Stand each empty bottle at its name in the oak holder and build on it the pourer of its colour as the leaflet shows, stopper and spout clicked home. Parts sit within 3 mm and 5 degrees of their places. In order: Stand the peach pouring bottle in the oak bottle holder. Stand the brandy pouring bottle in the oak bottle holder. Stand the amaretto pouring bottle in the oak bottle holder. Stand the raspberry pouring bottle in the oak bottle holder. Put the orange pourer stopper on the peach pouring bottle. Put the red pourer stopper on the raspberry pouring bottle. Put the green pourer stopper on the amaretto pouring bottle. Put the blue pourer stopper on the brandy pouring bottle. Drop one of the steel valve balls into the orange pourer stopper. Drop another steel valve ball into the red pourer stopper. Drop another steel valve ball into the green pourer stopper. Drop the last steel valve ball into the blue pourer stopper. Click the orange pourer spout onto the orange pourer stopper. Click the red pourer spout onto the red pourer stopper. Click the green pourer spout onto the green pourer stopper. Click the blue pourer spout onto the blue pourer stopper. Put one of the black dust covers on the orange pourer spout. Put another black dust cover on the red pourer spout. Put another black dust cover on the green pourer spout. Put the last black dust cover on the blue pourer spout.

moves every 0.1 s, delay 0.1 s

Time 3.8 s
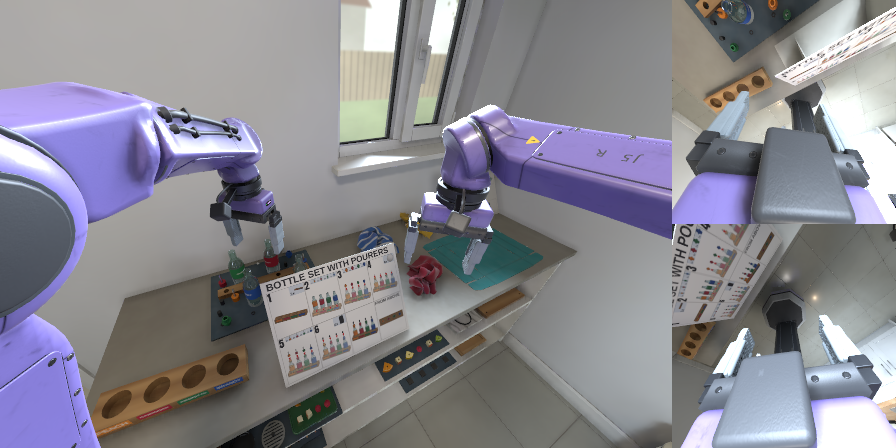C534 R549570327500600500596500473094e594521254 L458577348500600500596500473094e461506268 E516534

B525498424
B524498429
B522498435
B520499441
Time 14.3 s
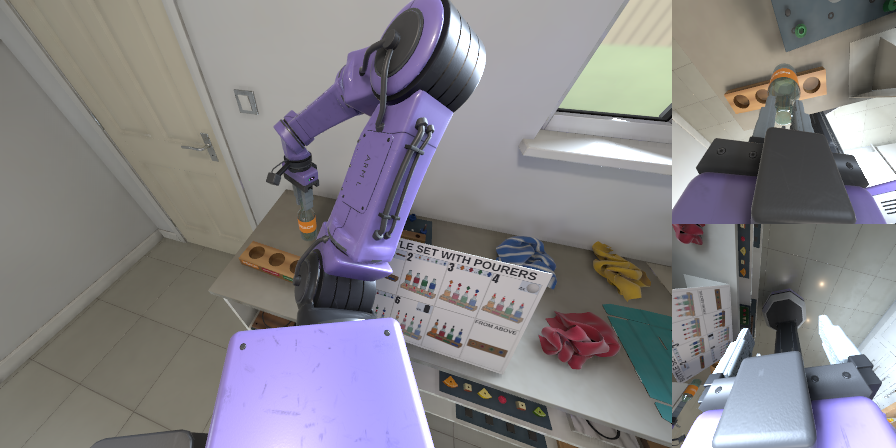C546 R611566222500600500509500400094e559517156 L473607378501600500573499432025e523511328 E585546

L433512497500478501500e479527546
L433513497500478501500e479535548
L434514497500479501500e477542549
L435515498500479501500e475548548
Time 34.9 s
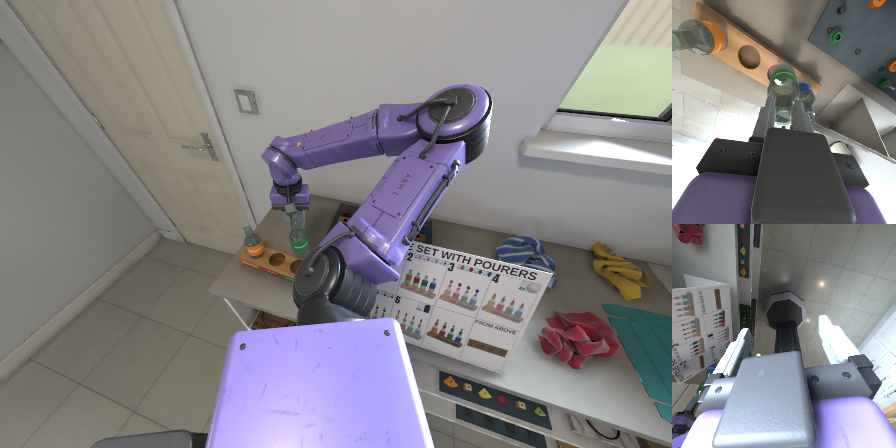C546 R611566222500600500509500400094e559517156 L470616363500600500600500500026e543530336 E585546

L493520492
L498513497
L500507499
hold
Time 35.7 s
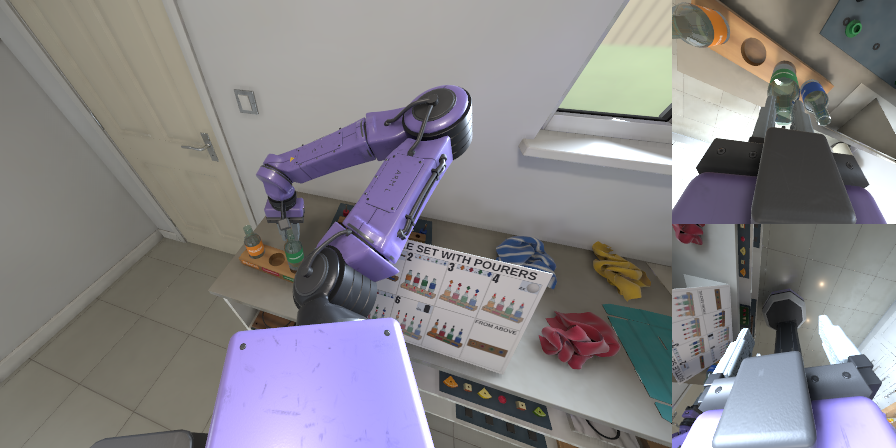C546 R611566222500600500509500400094e559517156 L468622360500600500600500501026e541532339 E585546

hold
L501504500
L501509500
L500513500
L500514499e497506507
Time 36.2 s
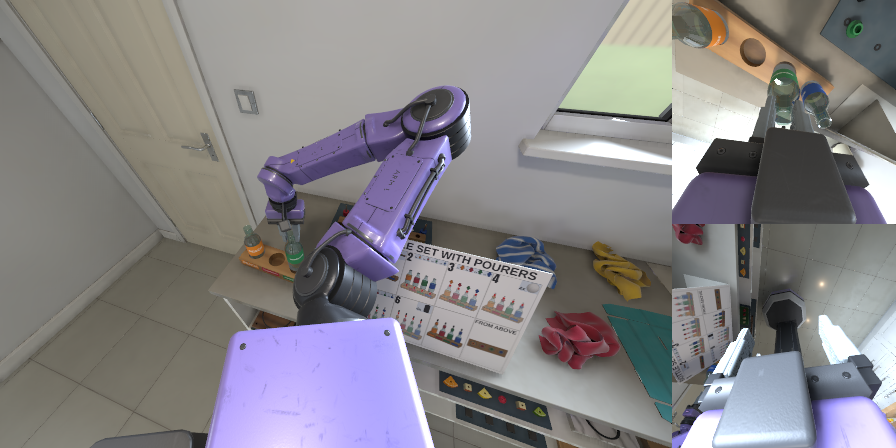C546 R611566222500600500509500400094e559517156 L468625361500600500600500501026e540532340 E585546

L500516500
L500517499
L500516500
L500514499
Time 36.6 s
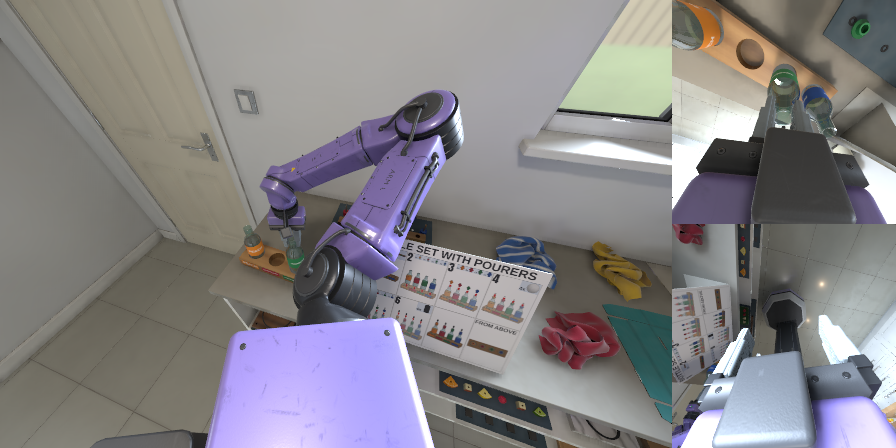C546 R611566222500600500509500400094e559517156 L468631360500600500600500501026e539534343 E585546

L500510499
L500507500
L500503500
hold
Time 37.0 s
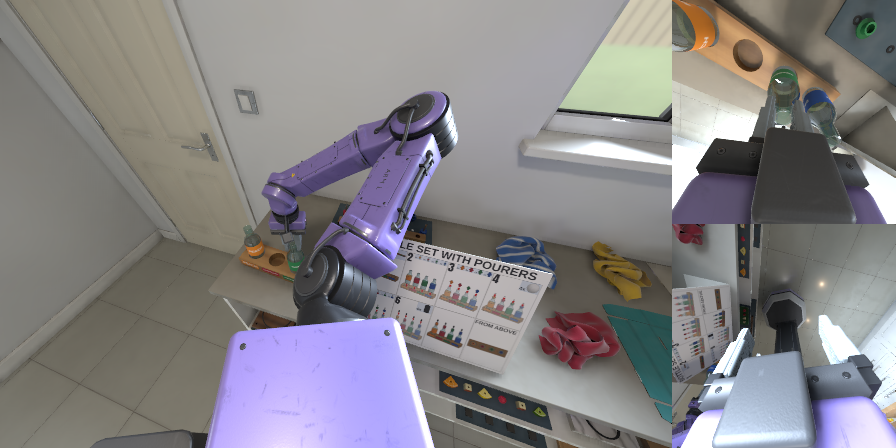C546 R611566222500600500509500400094e559517156 L468634360500600500600500501026e538535344 E585546

hold
L500501500500500500520
hold
hold
hold
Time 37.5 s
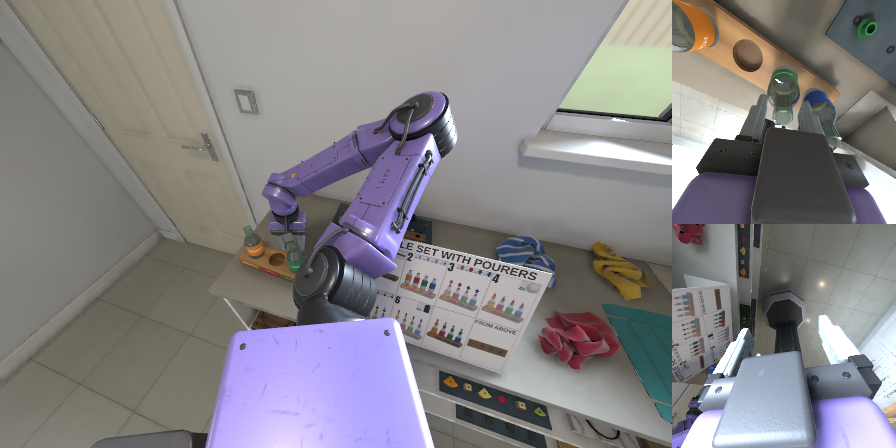C546 R611566222500600500509500400094e559517156 L468634360500600500600500501046e538535344 E585546

hold
hold
L500488499
L501476500
L505462503e516491481
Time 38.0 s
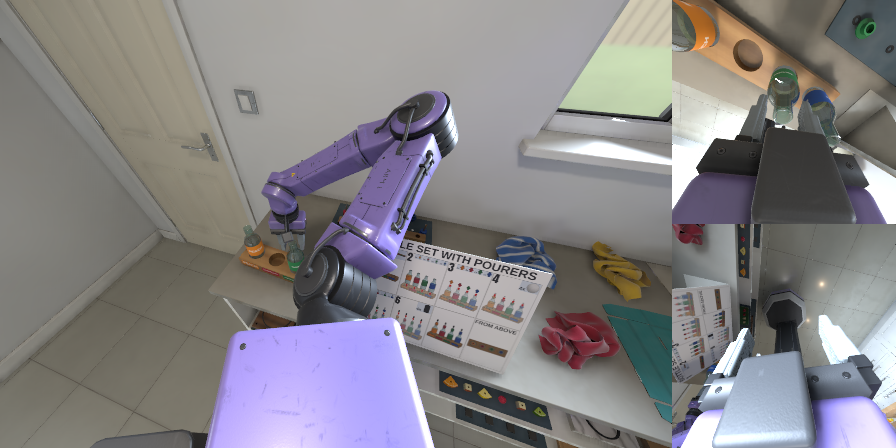C546 R611566222500600500509500400094e559517156 L468631360500600500600500501046e539534342 E585546

L512455507e520490475
L525456515e524490468
L537462523e524491465
L547473530e523494467
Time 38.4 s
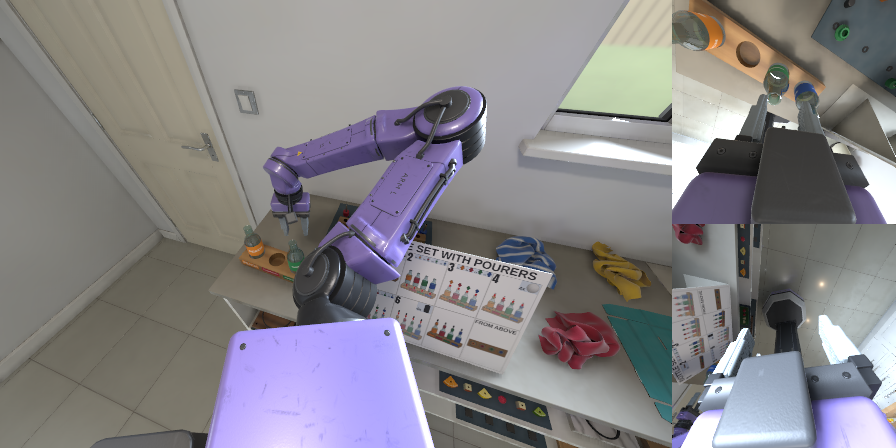C546 R611566222500600500509500400094e559517156 L476616365500600500600500501046e547530332 E585546

L552482534500501500500e519497471
L554489535e515499477
L555494535500501499500e512501482
L555498536500501499500e509503488
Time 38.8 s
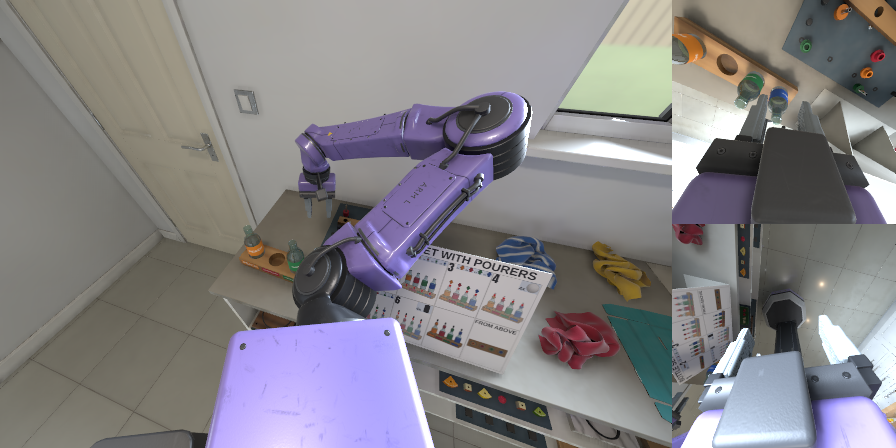C546 R611566222500600500509500400094e559517156 L494611377499600500600501500046e553530323 E585546

L556500536e507505493
L556502536500501499500e506506496
L556504536e505507500
L556506536500501499500e504508504
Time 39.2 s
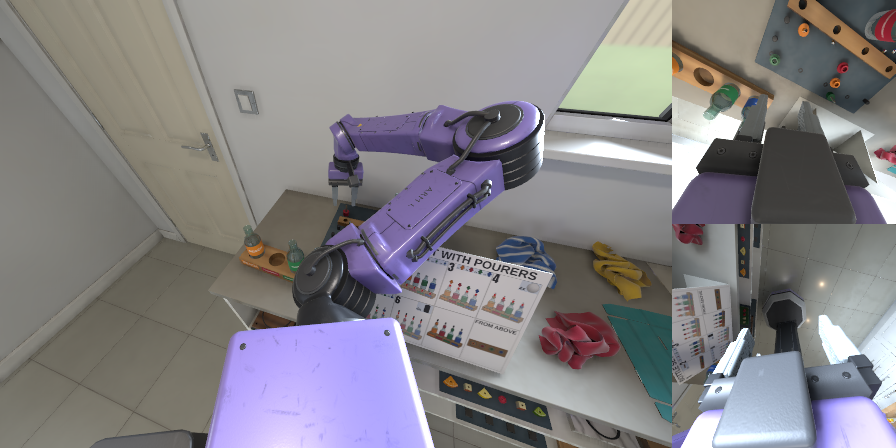C546 R611566222500600500509500400094e559517156 L513611389499600499600501499046e555532321 E585546

L556506536e503510508
L556507536501501499500
L556507536501501499500
L556508535e499515517
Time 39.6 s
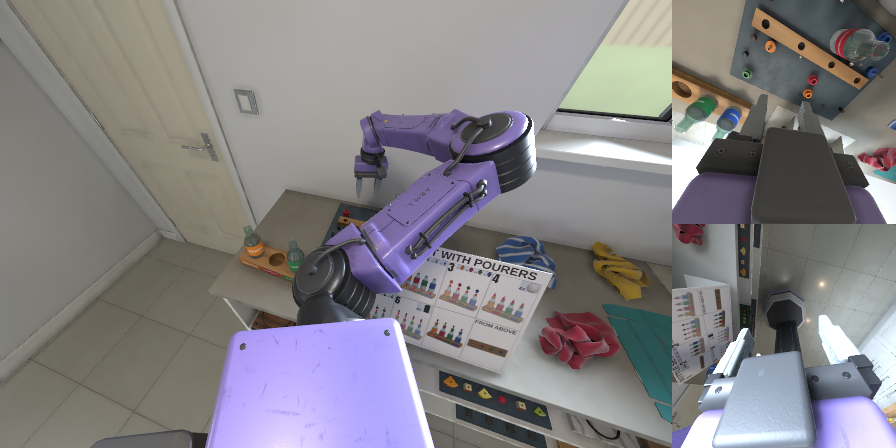C546 R611566222500600500509500400094e559517156 L532613402499600500600501498046e556536325 E585546

L555509535501501499500e498518520
L555511535e497521523
L554512534501502499500e494522526
L547514530e493524526
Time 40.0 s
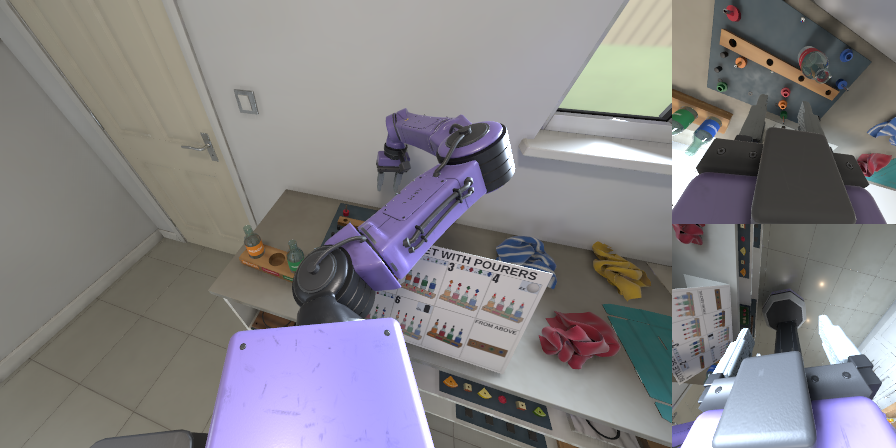C546 R611566222500600500509500400094e559517156 L551617414499600500600501497046e555543332 E585546

L538516524e493523523
L523518515e496520516
L511518508
L503513503
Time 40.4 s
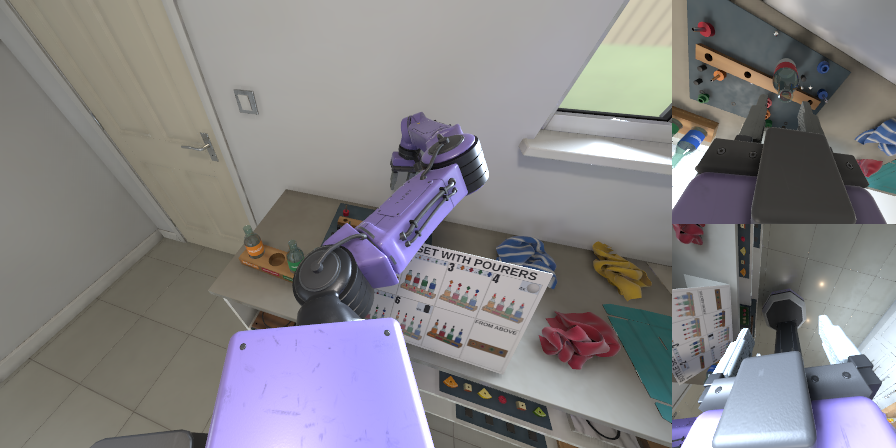C546 R611566222500600500509500400094e559517156 L561623420499600500600501496046e553550338 E585546

L501507501
hold
hold
hold
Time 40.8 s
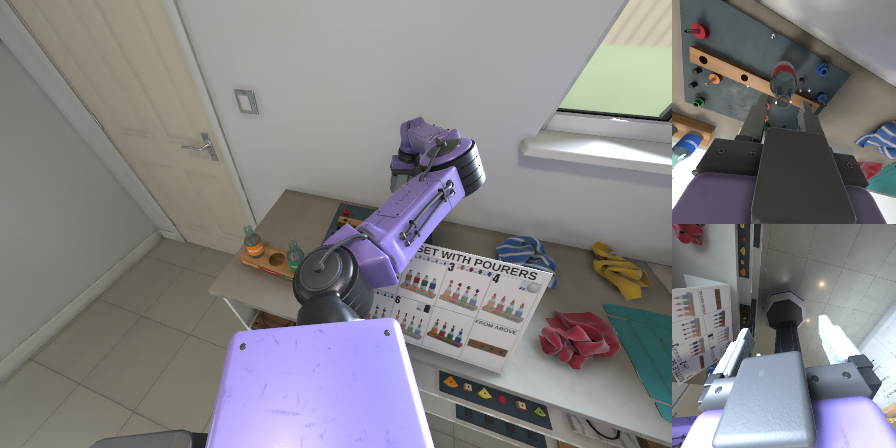C546 R611566222500600500509500400094e559517156 L561625421500600500600500496046e553551339 E585546

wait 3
L500500500
hold
hold
L499511498
L499521497
L499526497
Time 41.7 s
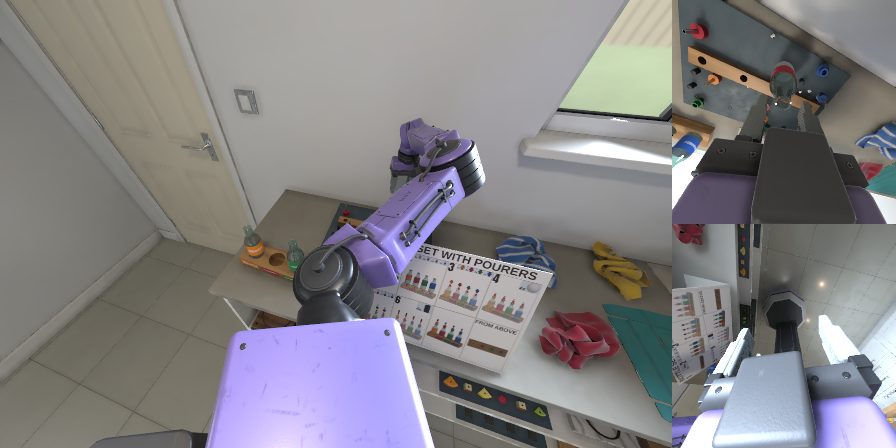C546 R611566222500600500509500400094e559517156 L561628420500600500600500496046e554552339 E585546

L499523499
L499516500
L500509500
L500504499
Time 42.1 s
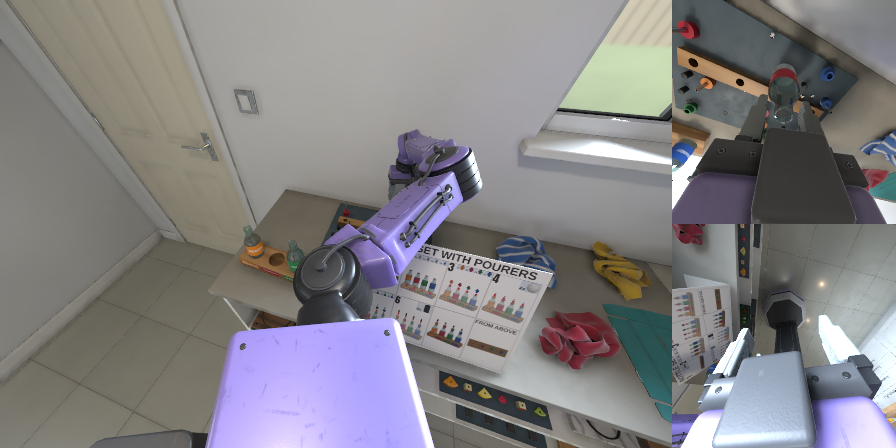C546 R611566222500600500509500400094e559517156 L561634420500600500600500496046e554555339 E585546

hold
hold
L500500500
hold
L500500500499500500460
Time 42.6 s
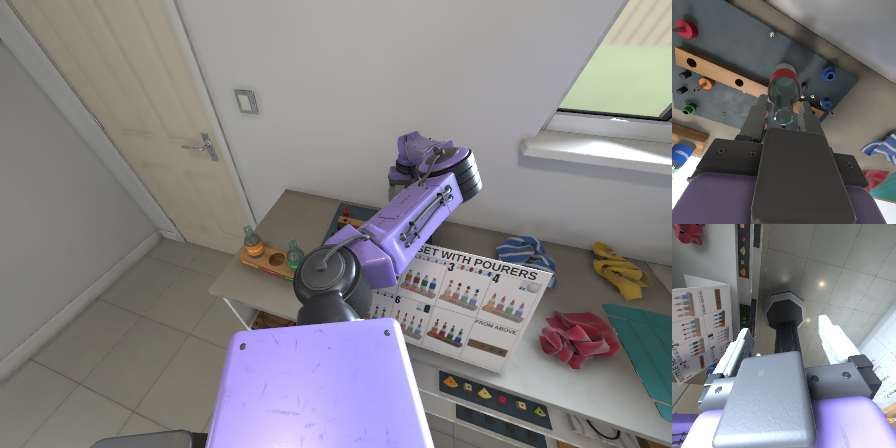C546 R611566222500600500509500400094e559517156 L561635420500600500600500496046e554555340 E585546

L500500500499500500460
L500500500500500500471
hold
hold
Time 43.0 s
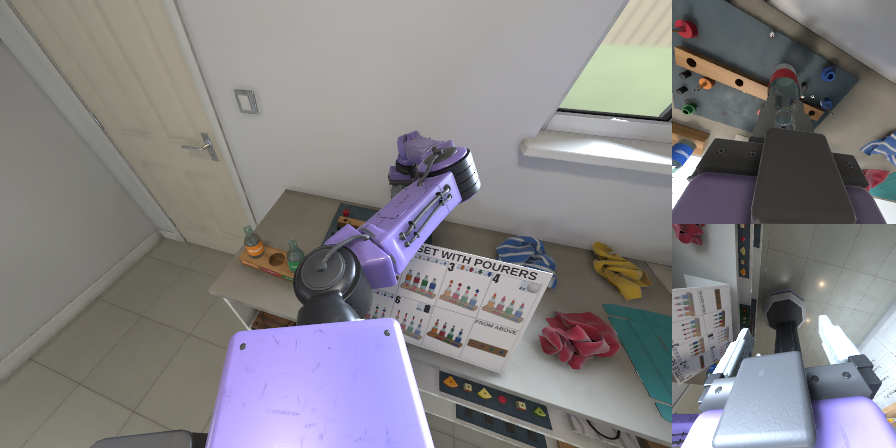C546 R611566222500600500509500400094e559517156 L561635420500600500600500496025e554555340 E585546

hold
hold
hold
L498489500e501496498
L495477499500499500500e501489495
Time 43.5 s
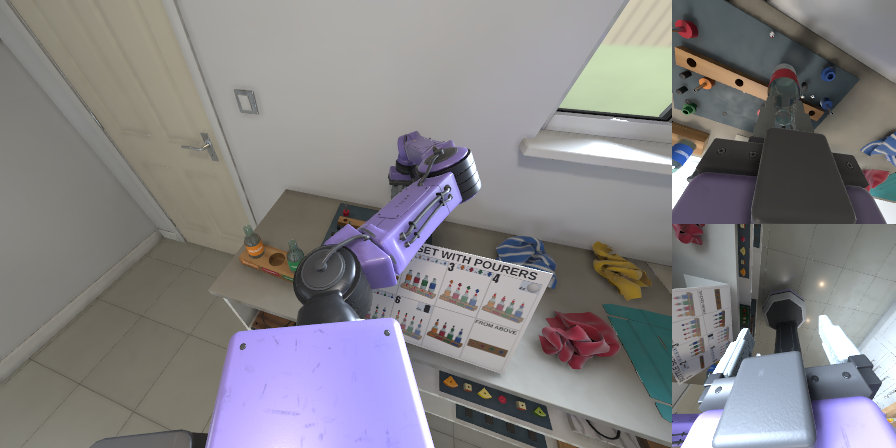C546 R611566222500600500509500400094e559517156 L561633420500600500600500496025e554555339 E585546

L485465498500496500500e499480493
L472460496500493500500e497475492
L458462493500490500500
L447468492500487500500
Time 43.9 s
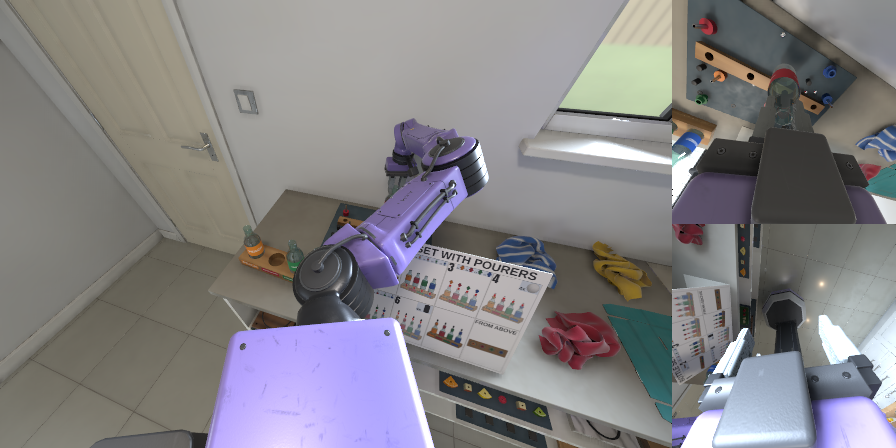C546 R611566222500600500509500400094e559517156 L553622419500600500600500503025e553547337 E585546

L440477491500485500500
L438483490500485501500e492483499
L437488488499484501500e493488500
L437490486499484501500e493491502
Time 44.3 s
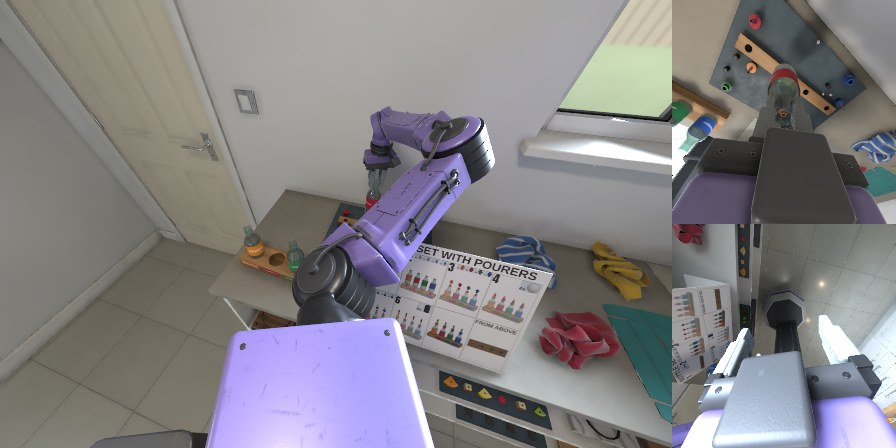C546 R611566222500600500509500400094e559517156 L532615415500600500598500521025e551540336 E585546

L437493483500484500500e492492503
L437495481500484500500e491492504
L438497479500483500500e490493505
L439497476500483501500e489495507
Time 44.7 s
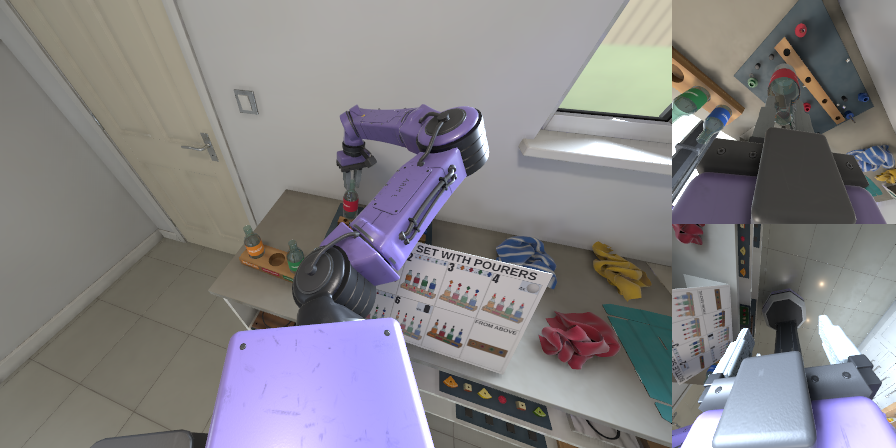C546 R611566222500600500509500400094e559517156 L510613409501600500592499540025e547537337 E585546

L440499474500483501500e489496507
L442499471500484501500e489497508
L443500468499484500500e488497509
L444500466499484500500e487498510
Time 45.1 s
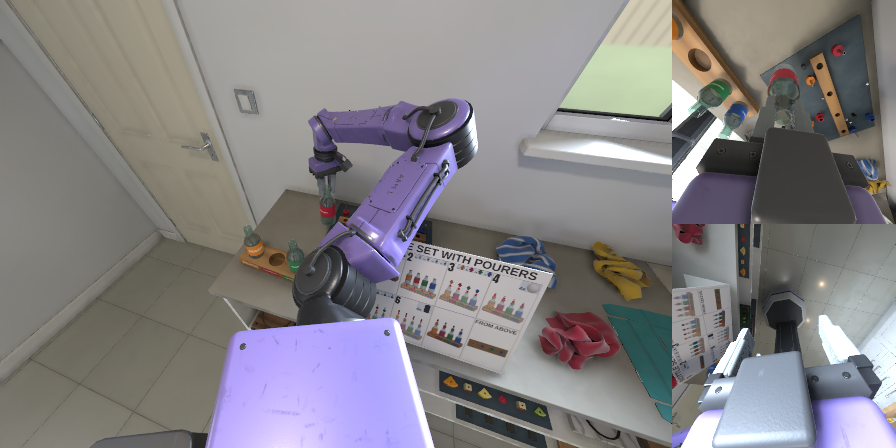C546 R611566222500600500509500400094e559517156 L486613398500600500580500559025e543536340 E585546

L445501464500483500500e487500511
L447501462500483501500
L449502460500484501500
L450502459499484501500
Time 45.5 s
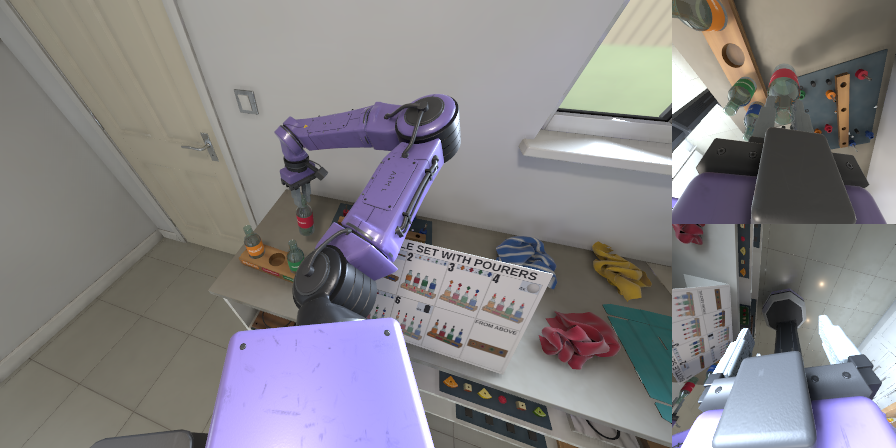C546 R611566222500600500509500400094e559517156 L468614385500600500567500574025e538535344 E585546

L450504458499484500500e479504516
L452506458500484500500e477507518
L459510463500487500500
L468513471500490501500
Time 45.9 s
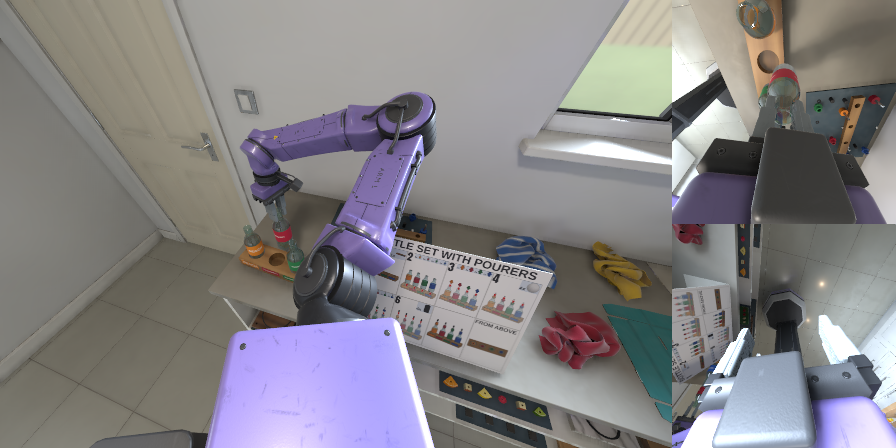C546 R611566222500600500509500400094e559517156 L453616373500600500554499584025e530537350 E585546

L481516482499494501500
L491516492
L498512497500499500500
hold
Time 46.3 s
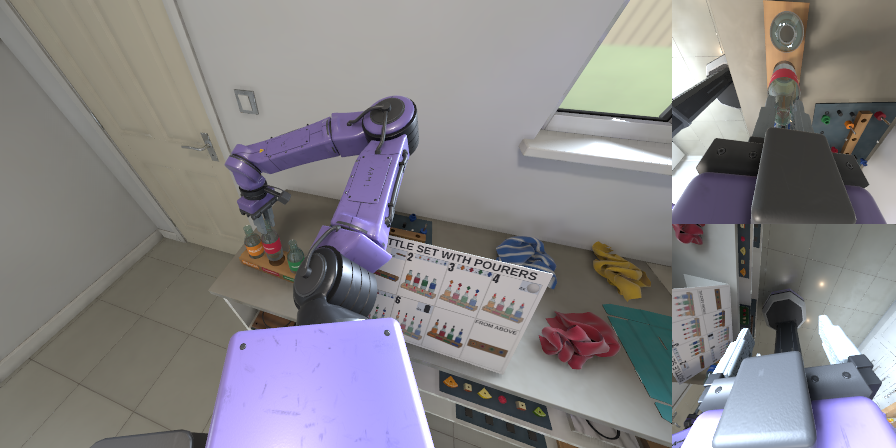C546 R611566222500600500509500400094e559517156 L448622368500600500549500587025e526539353 E585546

L500502499
hold
hold
L500499500
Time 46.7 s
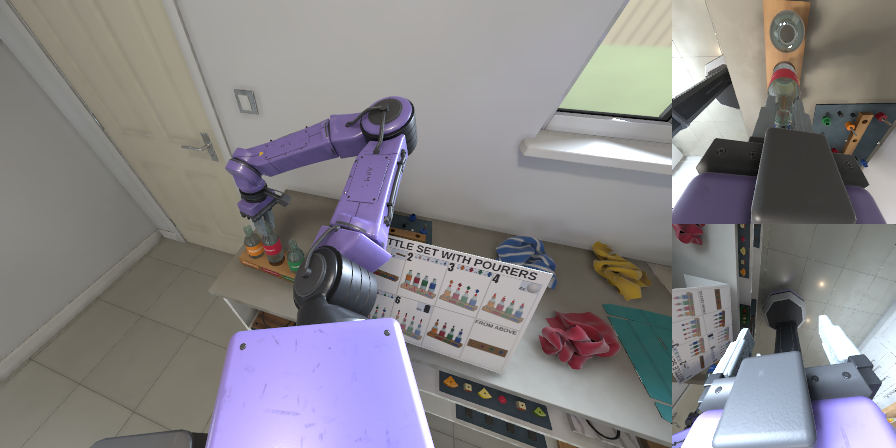C546 R611566222500600500509500400094e559517156 L448622368500600500549500587025e526539353 E585546

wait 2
L500503500
L500508499
L500513499
L501515499
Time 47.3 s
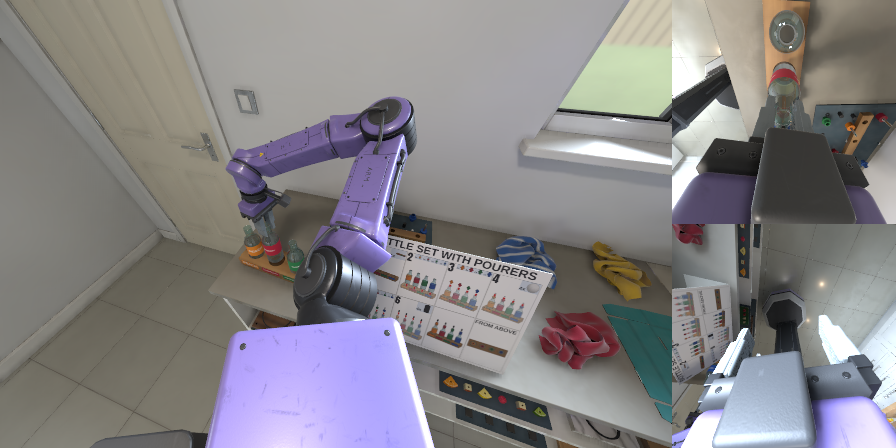C546 R611566222500600500509500400094e559517156 L448625368500600500549500587025e525540354 E585546

L501516500
L500517500
L500516499
L500514499
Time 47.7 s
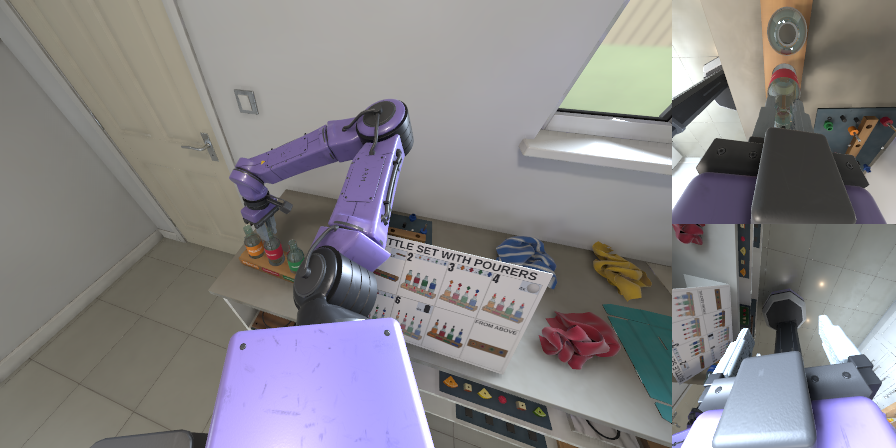C546 R611566222500600500509500400094e559517156 L448630368500600500549500587025e524541355 E585546

L500510499
L500507500
L500503500
hold
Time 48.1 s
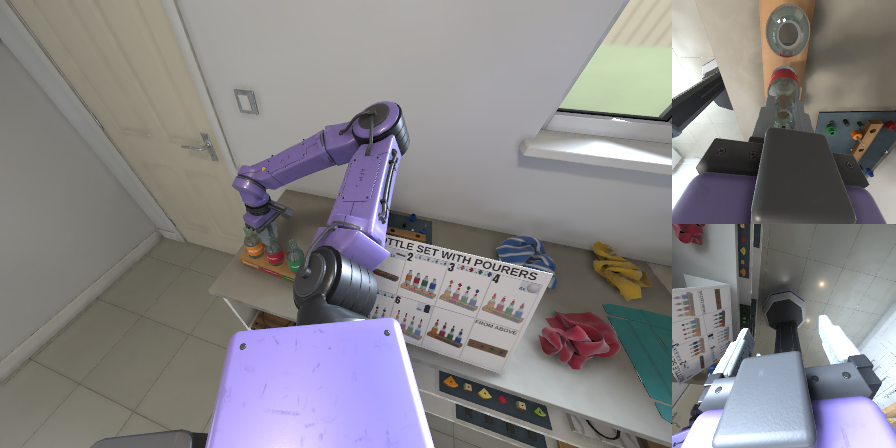C546 R611566222500600500509500400094e559517156 L448634368500600500549500587025e523542355 E585546

hold
L500501500500500500521
hold
hold
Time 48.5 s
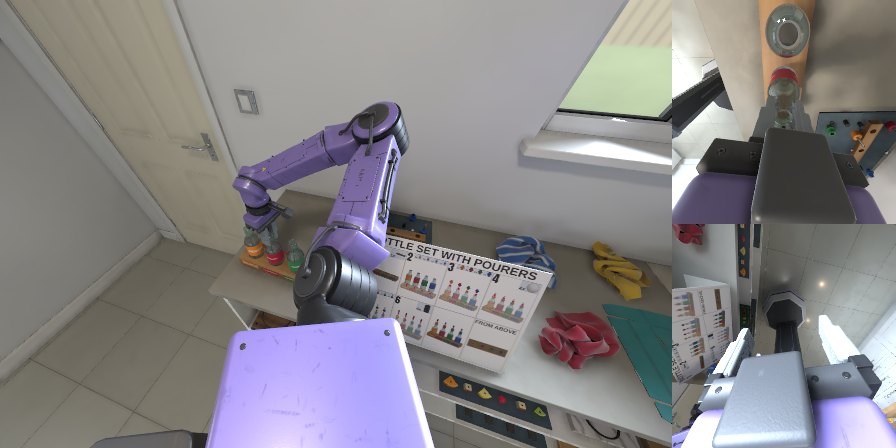C546 R611566222500600500509500400094e559517156 L449634368500600500549500587046e523542356 E585546

hold
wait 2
L500489499
L501477500e509496495
L506462501
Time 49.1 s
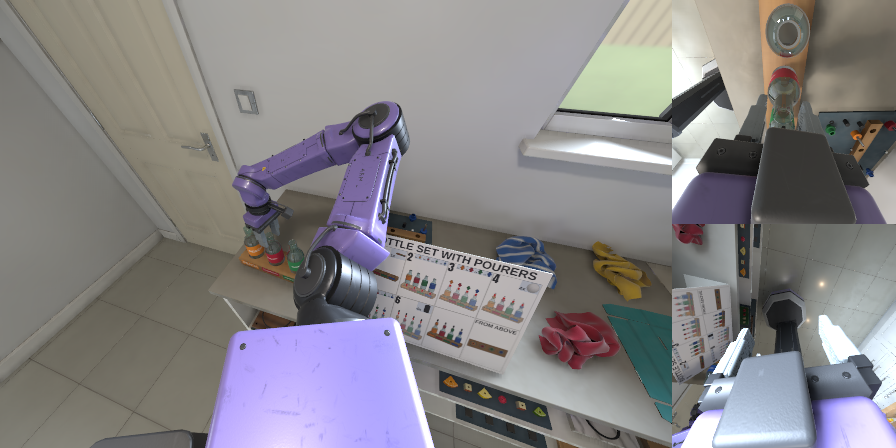C546 R611566222500600500509500400094e559517156 L449630368500600500549500587046e524541355 E585546

L515455502500499500500
L531460503500498500500
L546471505500497500500e540485468
L558486507500496500500e543490464
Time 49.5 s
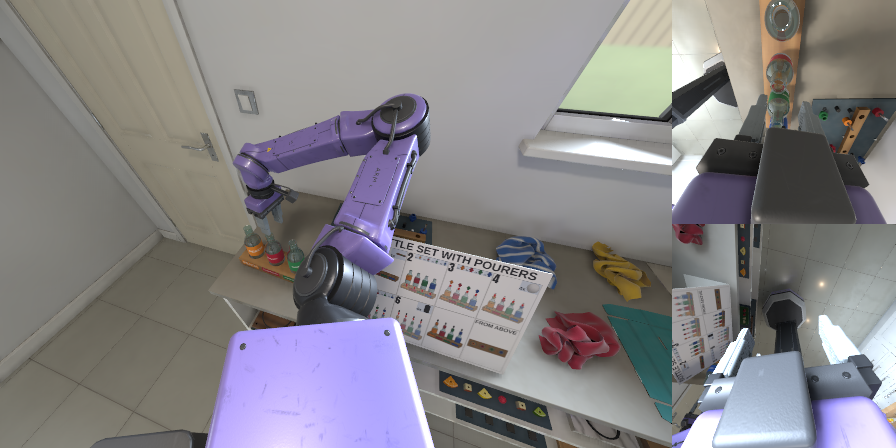C546 R611566222500600500509500400094e560517156 L458618369499600501548500588046e535536347 E585546

L563497508499496499500e542494463
L564505509499496499500e538496463
L564510509499496499500e534498463
L563514508500496499500e530500464
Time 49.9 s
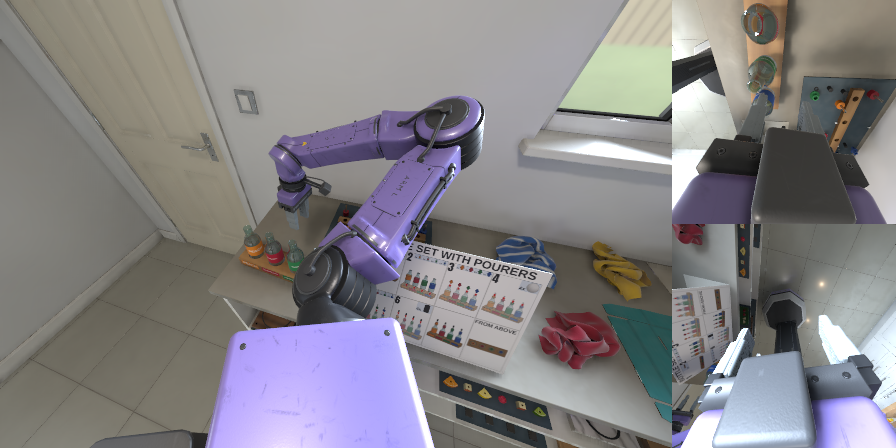C546 R611566222500600500509500400094e559517156 L482618373499600500542501591046e549534334 E585546

L563516508500497499500e526502466
L563518508500497499500e523503468
L562519508500496500500e520504470
L562521508500496500500e517506473
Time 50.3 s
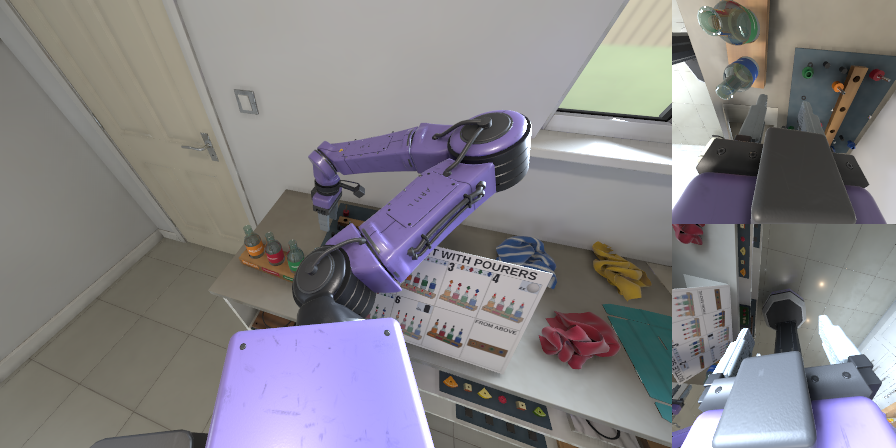C546 R611566222500600500509500400094e559517156 L504625376499600500538501592046e557536322 E585546

L561522508500496499500e515507477
L561523508500497499500e513509481
L560524508500497499500e512510484
L559526508500497499500e511513488
